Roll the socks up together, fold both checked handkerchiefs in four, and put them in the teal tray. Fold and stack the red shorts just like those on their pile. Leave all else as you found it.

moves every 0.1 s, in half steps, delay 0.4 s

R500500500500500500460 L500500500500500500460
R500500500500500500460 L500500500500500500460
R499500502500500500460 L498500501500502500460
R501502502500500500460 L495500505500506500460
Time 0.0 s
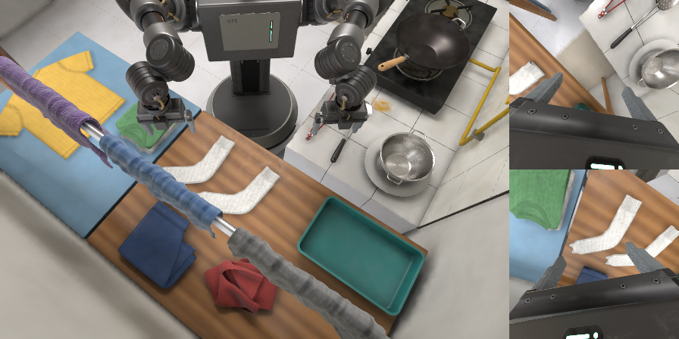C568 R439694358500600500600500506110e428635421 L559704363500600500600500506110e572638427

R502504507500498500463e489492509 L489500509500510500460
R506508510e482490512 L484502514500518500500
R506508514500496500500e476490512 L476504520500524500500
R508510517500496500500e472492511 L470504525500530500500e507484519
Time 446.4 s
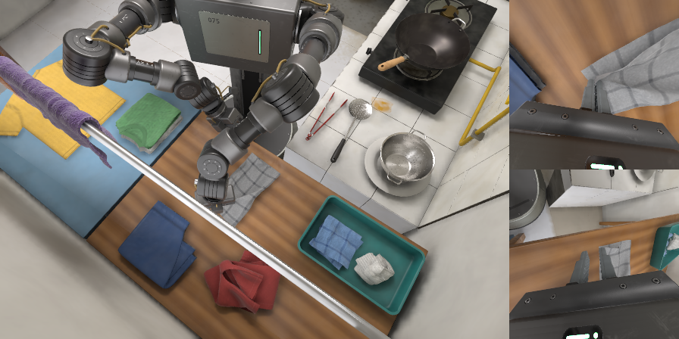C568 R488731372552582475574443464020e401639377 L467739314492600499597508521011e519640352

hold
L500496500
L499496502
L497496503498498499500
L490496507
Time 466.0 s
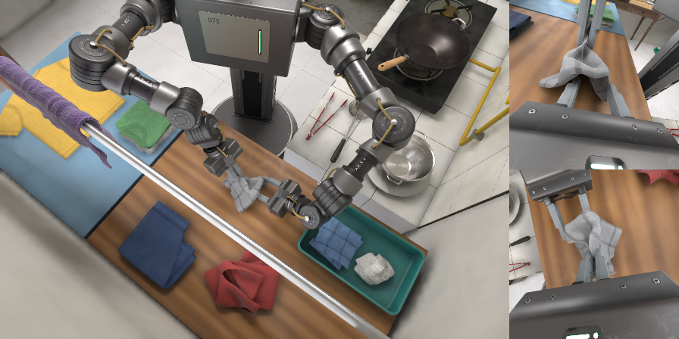C568 R487724332542585467438500422007e404642375 L500733332427541554559500580050e588674348

L477498514
L479498515
L479496515
L484492512
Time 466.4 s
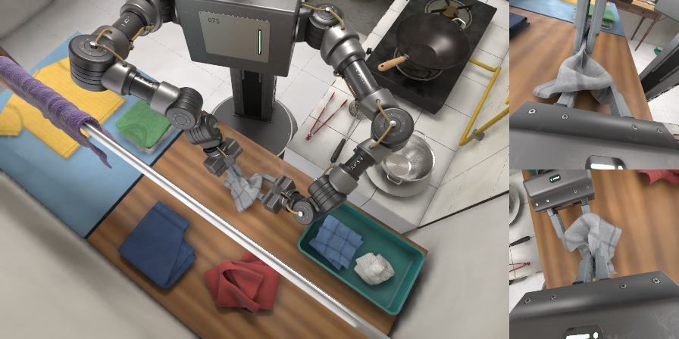C568 R487724332542585467438500422007e404642375 L496734335427541554560500580050e588676348

L489486509
L495480505
L497480503
L498484501
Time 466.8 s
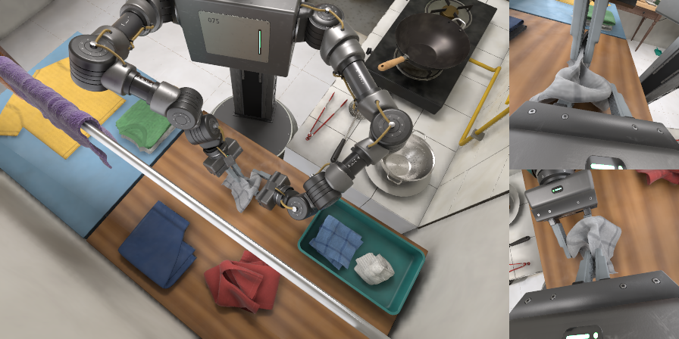C568 R487724332542585467438500422007e404642375 L492733338427541554560500580050e587676348

hold
L500496500
hold
L500498500
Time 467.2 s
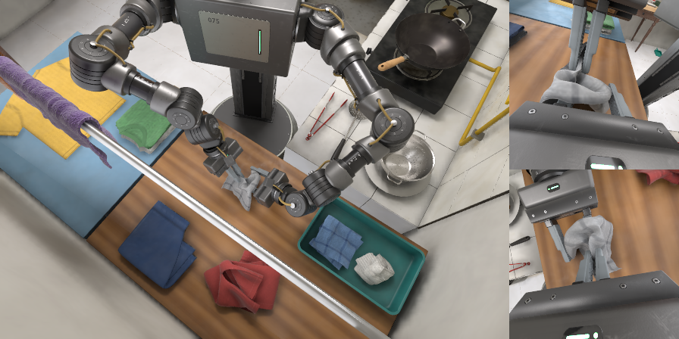C568 R487724332542585467438500422007e404642375 L491730338427541554559500580050e588675348

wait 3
L501500502499500502528
L503502503
L509504505
L515508506
L519510507
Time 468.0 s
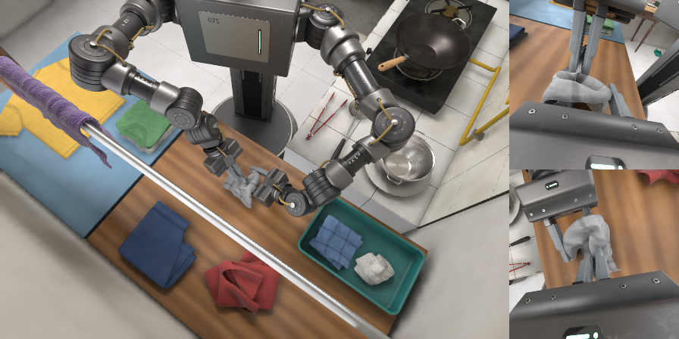C568 R487724332542585467438500422007e404642375 L491729338427541554559500580050e588675348

L519510507
L513508506502502501500
L507504504
L503502503
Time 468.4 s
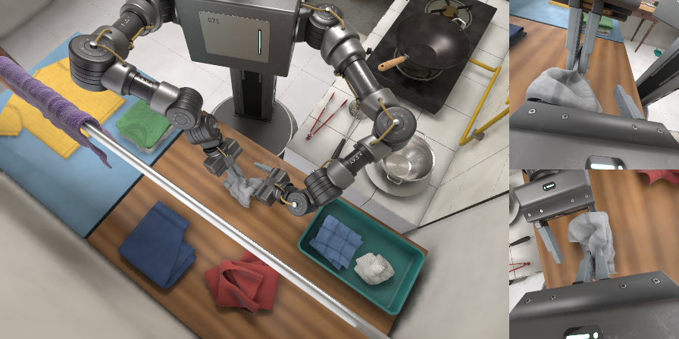C568 R487724332542585467438500422007e404642375 L493730339426540554559501580078e590675349

hold
hold
L500500500
hold
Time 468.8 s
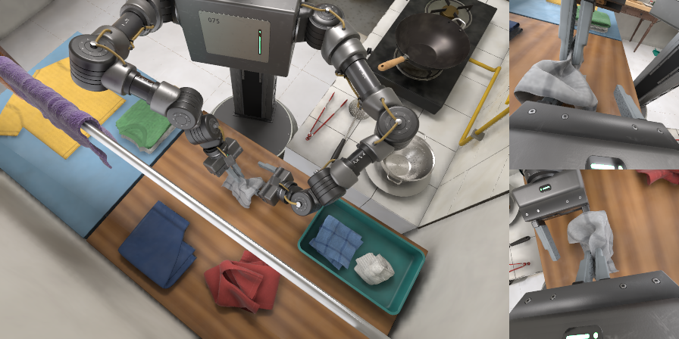C568 R487724332542585467438500422007e404642375 L496731340427540555560500580078e591676350

hold
L500498500
L500496500
L500490500
L498486499501498502500
L498486499
L500490500501500502500
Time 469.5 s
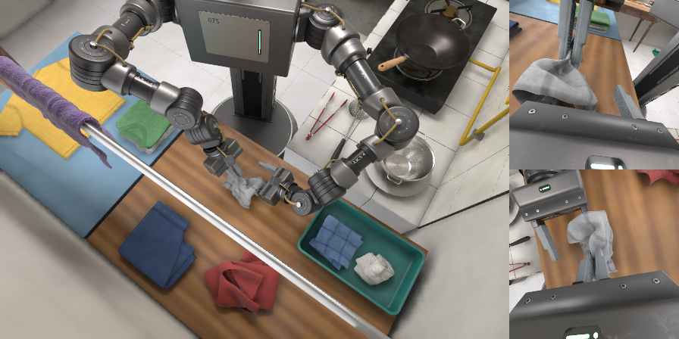C568 R487724332542585467438500422007e404642375 L496731340427540555560500580078e591676350

L500494500501500502500
hold
hold
hold
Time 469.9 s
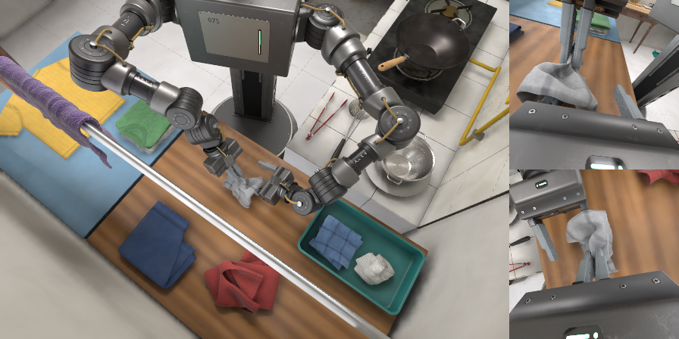C568 R487724332542585467438500422007e404642375 L496729340426539555559500580078e592675350

R499500502500500500517
hold
R500498500 L499498502
R500498500 L499498502502500501500
R500496500 L499496502501500502500
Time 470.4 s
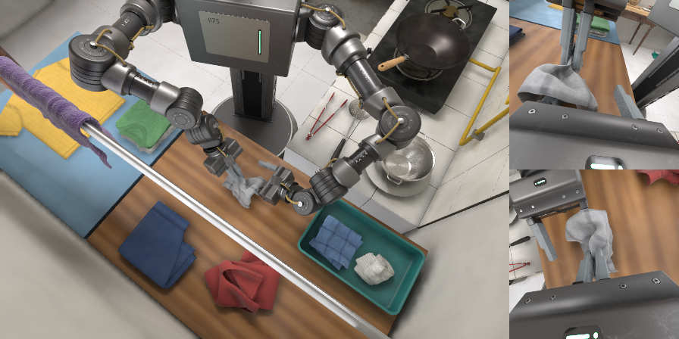C568 R487724333542585467438500422007e404642375 L496729340425538555559500580078e593676350

R498496501499500502500 L499496502503500503500
R495490503 L499494502503500505500
R495486505 L499492502503500505500
R495482505 L500490500505500505500
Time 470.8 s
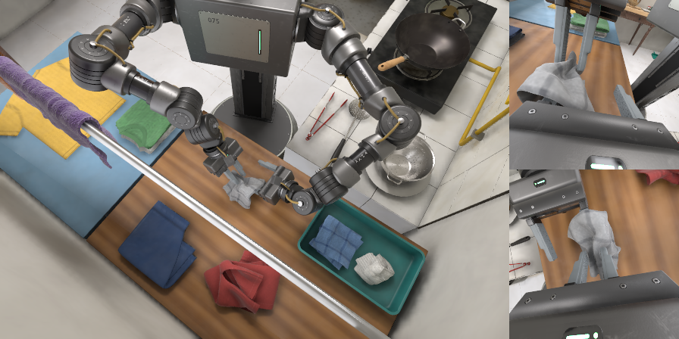C568 R487724333542585467438500422024e404642375 L496728340425537555559500580078e593676350

R494480507 L500488500506500508500
R492478506 L500488500506500508500
R492478506 L500486500504500507500
R492476506 L500486500504500507500
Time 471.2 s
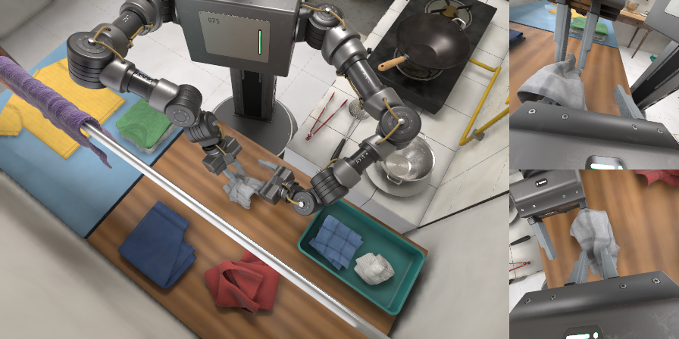C568 R486722333541585467438500422024e403641376 L495727340424534556559500580078e593677350

R490476506 L500486500506500508500
R487476509e488478513 L500486500507500506500
R485476510e485476515 L500484500505500505500
R484476514 L500482500503500505500
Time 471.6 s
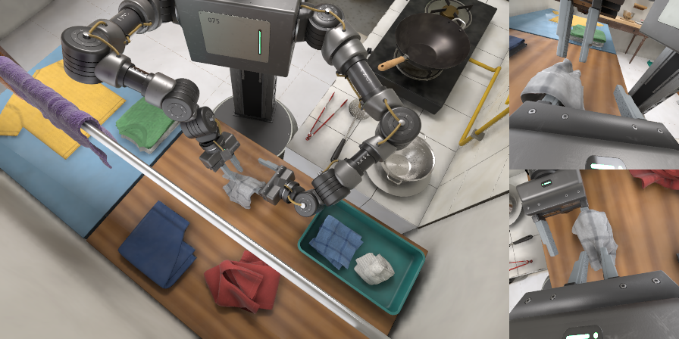C568 R485717334541585467438500422024e401637378 L495724340423527557559500580078e594679351

R482474513 L502480501503500505500
R481474515 L502482501505500505500
R480472513 L500482500505500505500
R480474513 L500482500505500505500
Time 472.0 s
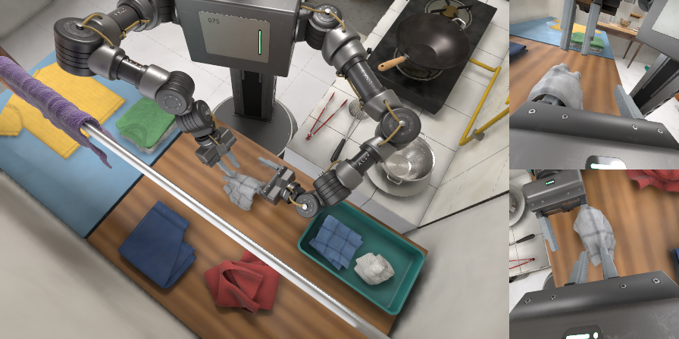C568 R482712336541585467438500422024e398633380 L496721340422522558560500580078e595681352

R482474513 L500480500503500505500
R482476512 L500482500503500505500
R484478512 L500484500503500505500
R490486507 L500490500
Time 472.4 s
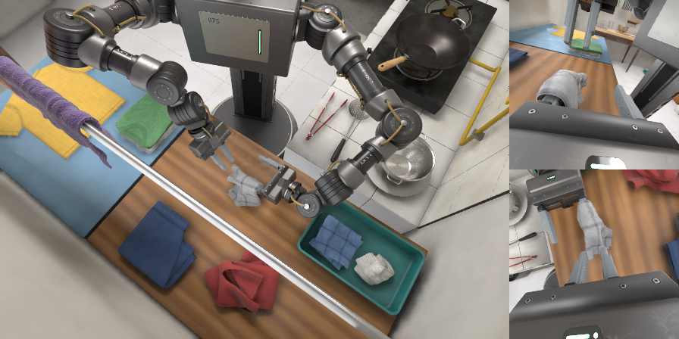C568 R478707339541585467438500422024e394629384 L496718340421518559559500580078e596682352

R495492505 L501494498501500502500
hold
hold
R500498500
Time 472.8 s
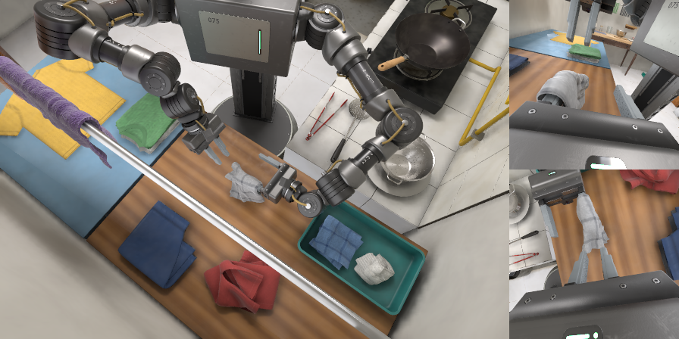C568 R475704341541585467438500422024e392627386 L496715340421515559560500580078e597682353

hold
hold
L500500500500500500460
L498500499500500500460
L495498495500500500460
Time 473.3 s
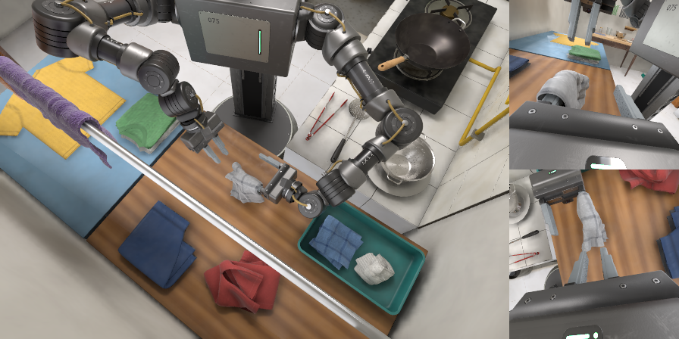C568 R475703341541585467438500422024e391626387 L496715340420514559560500580078e597683353

L493498490500500500460
L491496487500500500460
L489496487500500500460
L488496484500500500472
L488496484
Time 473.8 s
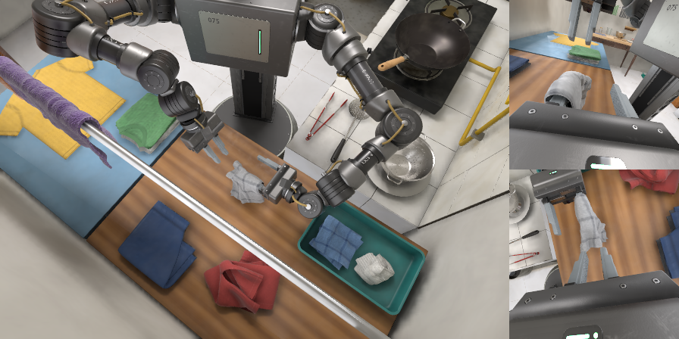C568 R475703341541585467438500422024e391626387 L495714339420514559559500580049e596683352

L490496485
L489494487
L490492485
L489492487
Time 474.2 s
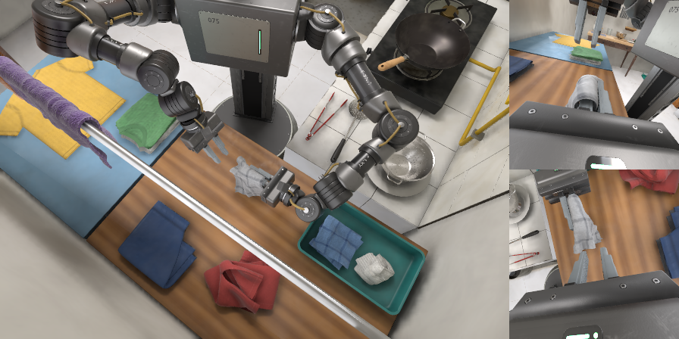C568 R475703341541585467438500422024e391626387 L493714336420514559560500580002e592682351

L493490488
L496488491500496500500
L500484492500494500500
L504484495500492500500
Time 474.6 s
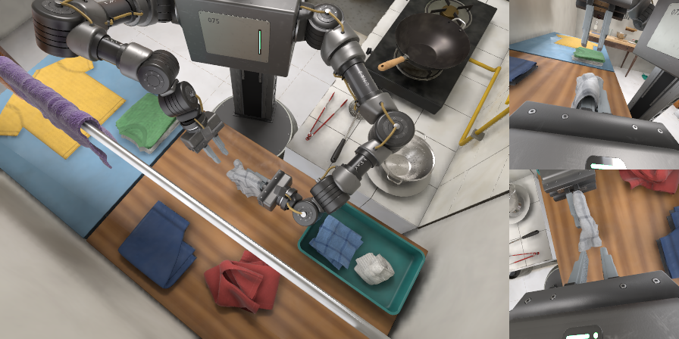C568 R475703341541585467438500422024e391626387 L491713333421514559560500580002e589682349

L505482495500494500500
L505482495500494500500
L504482495500494500500
L504486495500494500500
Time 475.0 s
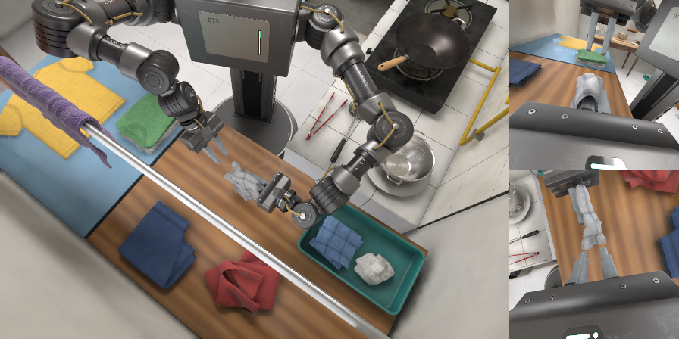C568 R475703341541585467438500422024e391626387 L491710331419514557558500582002e590681350

L503490497500496500500
R500500500 L502494499
L500498500500498500500
hold
